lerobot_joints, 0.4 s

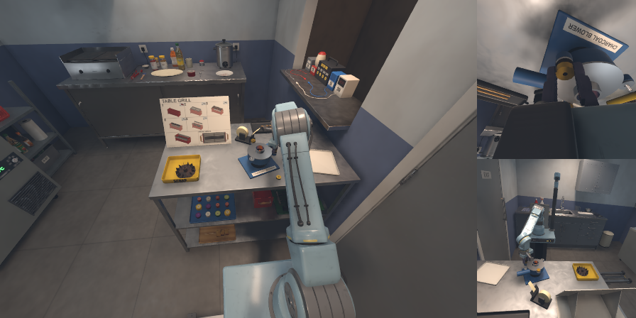R joints 0 54 -18 68 -3 70 90, 698 -93 985, 0 0 -100, -79 62 0, 24. Torso joints 591. Base. Head -6 44. Camera 21 177 1582, 71 -7 -70, -10 -100 0
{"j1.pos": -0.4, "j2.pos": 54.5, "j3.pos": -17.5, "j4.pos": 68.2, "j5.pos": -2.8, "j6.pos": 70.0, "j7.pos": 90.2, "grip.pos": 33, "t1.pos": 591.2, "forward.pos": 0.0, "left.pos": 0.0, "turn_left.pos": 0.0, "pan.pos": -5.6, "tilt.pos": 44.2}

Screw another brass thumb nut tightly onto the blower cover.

{"j1.pos": -6.5, "j2.pos": 55.5, "j3.pos": -30.2, "j4.pos": 71.1, "j5.pos": 8.8, "j6.pos": 71.1, "j7.pos": 133.5, "grip.pos": 25, "t1.pos": 591.7, "forward.pos": 0.0, "left.pos": 0.1, "turn_left.pos": 0.0, "pan.pos": -5.6, "tilt.pos": 44.2}
